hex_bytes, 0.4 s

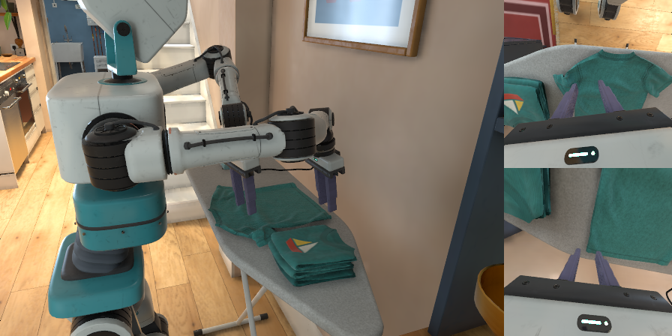R 229 497 961, 18 98 8, -39 -1 92, 37. L -7 481 910, 13 99 9, -53 -1 85, 51. Base. Camera 1434, 1 38 93, 100 -2 0

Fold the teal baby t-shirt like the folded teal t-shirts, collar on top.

800800800800800800B5978C60F7C77DD7E270EB8E800800800
